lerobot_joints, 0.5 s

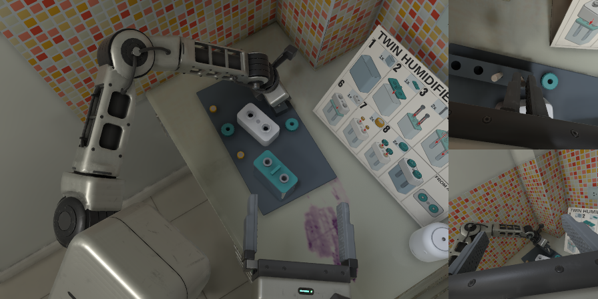R joints 80 12 -33 122 -118 71 41, 363 80 544, 40 91 -10, 89 -41 -17, 110. L joints -60 125 26 84 -78 34 27, 529 443 94, 38 5 -92, 11 -99 0, 9. Torso joints 470. Base. Camera 258 -7 1108, 8 34 -94, 93 -36 -5
{"right_j1.pos": 79.7, "right_j2.pos": 12.0, "right_j3.pos": -33.0, "right_j4.pos": 121.6, "right_j5.pos": -118.3, "right_j6.pos": 71.4, "right_j7.pos": 40.6, "right_grip.pos": 100, "left_j1.pos": -60.1, "left_j2.pos": 124.5, "left_j3.pos": 25.5, "left_j4.pos": 84.3, "left_j5.pos": -77.6, "left_j6.pos": 34.2, "left_j7.pos": 26.7, "left_grip.pos": 8, "t1.pos": 469.9, "forward.pos": 0.0, "left.pos": 0.0, "turn_left.pos": 0.0}

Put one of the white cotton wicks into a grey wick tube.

{"right_j1.pos": 79.7, "right_j2.pos": 12.0, "right_j3.pos": -33.0, "right_j4.pos": 121.7, "right_j5.pos": -118.3, "right_j6.pos": 71.4, "right_j7.pos": 40.6, "right_grip.pos": 100, "left_j1.pos": -56.9, "left_j2.pos": 123.9, "left_j3.pos": 25.1, "left_j4.pos": 85.4, "left_j5.pos": -77.3, "left_j6.pos": 36.6, "left_j7.pos": 26.3, "left_grip.pos": 6, "t1.pos": 470.0, "forward.pos": 0.0, "left.pos": 0.0, "turn_left.pos": 0.0}
